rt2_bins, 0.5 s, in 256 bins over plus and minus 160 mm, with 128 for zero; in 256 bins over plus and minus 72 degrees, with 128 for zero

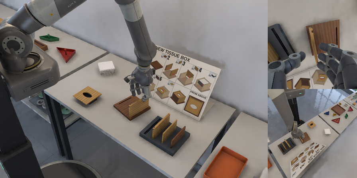R 532 -158 144, 3 9 -100, 28 96 10, 33, tips 0 -31 175, 30 26 178, 0 26 178, -30 26 178. Base. Camera -181 -874 974, 53 58 -62, 74 -68 0

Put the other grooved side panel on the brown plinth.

0 122 87 130 126 128 45 198 128 129 128 128 128 128 128 128 128 128 128 128 128 128 128
